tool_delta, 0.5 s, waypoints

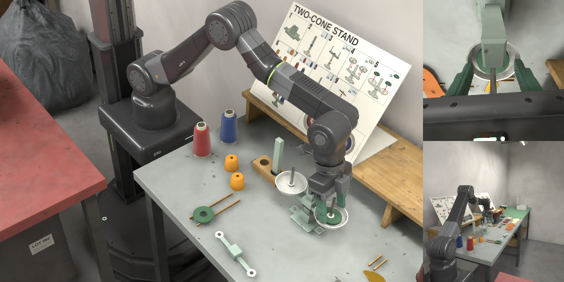R 292 981 848, 15 97 -18, 74 1 67, 63. Base. Camera 1888, 0 66 75, 100 1 0

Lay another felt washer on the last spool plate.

R497495458498500511500 B500500500
